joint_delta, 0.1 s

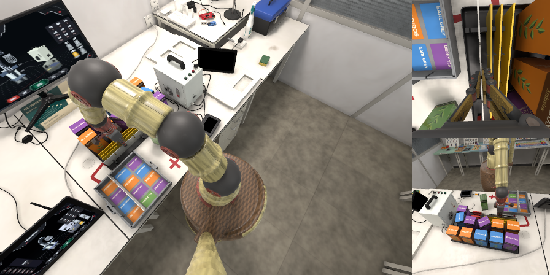R joints -5 33 30 84 0 32 101, 634 50 62, 0 0 -100, 99 -10 0, 2. Torso joints 234. Base. Camera 12 139 955, 23 -38 -89, -85 -53 1

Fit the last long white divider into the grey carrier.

R500487496506500510500498 B500500500
